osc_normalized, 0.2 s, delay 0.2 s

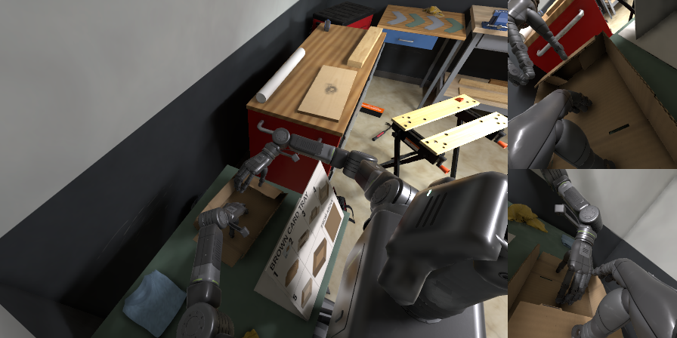R 452 -310 913, 11 43 -90, 35 82 44, 93, tips 17 -2 124, 21 104 125, 4 106 125, -12 107 121, -28 103 103. L 449 -188 817, 0 -2 -100, 0 100 -2, 96, tips 18 9 123, 21 -106 124, 5 -102 127, -12 -107 122, -28 -105 102. Base. Camera 167 184 1689, 31 -57 -76, -89 -46 -2

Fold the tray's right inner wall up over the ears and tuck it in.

[0.000, 0.000, 0.000, 0.000, 0.000, 0.000, -1.00, 0.000, 0.000, 0.000, 0.000, 0.000, 0.000, 0.000, 0.000, 0.000, 0.000, 0.000, 0.000, 0.000, 0.000, 0.000, 0.046, 0.082, 0.083, 0.000, -0.003, 0.126, -1.00, 0.000, 0.000, 0.000, 0.000, 0.000, 0.000, -0.007, -0.053, -0.013, 0.000, 0.000, 0.000, 0.000, 0.000, 0.000, 0.000, 0.000, 0.000]
